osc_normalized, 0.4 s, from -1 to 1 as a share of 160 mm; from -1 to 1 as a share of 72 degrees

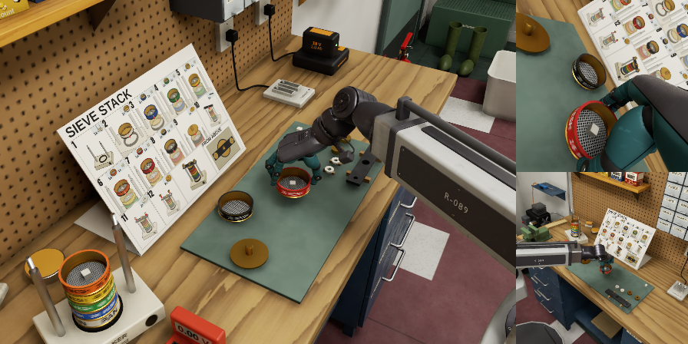R 607 -180 73, 7 -12 -99, 84 55 -1, 73, tips 15 4 122, 24 93 122, 6 91 123, -8 29 71, -16 31 61. Base. Camera 166 541 794, 46 -62 -64, -80 -60 0

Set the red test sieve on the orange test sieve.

[0.003, 0.000, 0.010, 0.000, 0.000, 0.000, -0.25, 0.000, 0.000, 0.000, 0.005, 0.006, -0.004, 0.000, 0.000, 0.000, 0.001, -0.002, -0.027, 0.000, 0.006, -0.009, 0.000, 0.000, 0.000]
